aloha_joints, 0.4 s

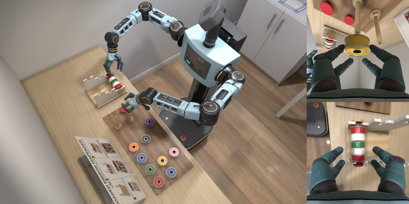R joints 66 86 -73 102 103 -65 9, 470 -378 151, 24 33 -91, 97 0 26, 66, tips 19 -41 131, 19 41 131, -19 41 131, -19 -42 131. L joints 100 21 -105 88 -87 40 101, 560 -74 216, 34 -54 -77, 85 53 0, 51, tips 19 32 131, 19 -35 131, -19 -19 129, -19 19 129. Torso joints 690. Base. Camera 860 524 1333, -33 -40 -86, -81 59 4
[1.745, 0.365, -1.826, 1.543, -1.526, 0.696, 1.768, 0.45, 0.019, 0.032, 0.131, 0.019, -0.035, 0.131, -0.019, -0.019, 0.129, -0.019, 0.019, 0.129, 1.155, 1.497, -1.268, 1.784, 1.796, -1.138, 0.164, 0.59, 0.019, -0.041, 0.131, 0.019, 0.041, 0.131, -0.019, 0.041, 0.131, -0.019, -0.042, 0.131, 0.690, 0.000, 0.000, 0.000]

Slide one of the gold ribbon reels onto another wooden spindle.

[1.667, 0.343, -1.877, 1.515, -1.601, 0.623, 1.786, 0.31, 0.019, 0.020, 0.130, 0.019, -0.016, 0.128, -0.019, -0.016, 0.129, -0.019, 0.016, 0.129, 1.155, 1.497, -1.268, 1.784, 1.796, -1.138, 0.164, 0.60, 0.019, -0.041, 0.131, 0.019, 0.041, 0.131, -0.019, 0.042, 0.131, -0.019, -0.042, 0.131, 0.690, 0.000, 0.000, 0.000]
